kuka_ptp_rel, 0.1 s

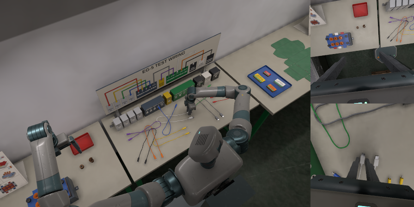R joints 68 55 -86 104 74 -79 159, 561 -335 15, 0 0 -100, -95 33 0, 24. L joints 0 125 18 91 126 -104 11, 428 551 542, 0 0 -100, 0 -100 0, 128. Torso joints 786. Base. Camera -135 354 1513, 50 -28 -82, -53 -85 -4

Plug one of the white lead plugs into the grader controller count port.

R: PTP_REL {A1 0.02, A2 -0.01, A3 0.01, A4 -0.06, A5 0.03, A6 -0.03, A7 -0.06}
R: GRIP(0.0)
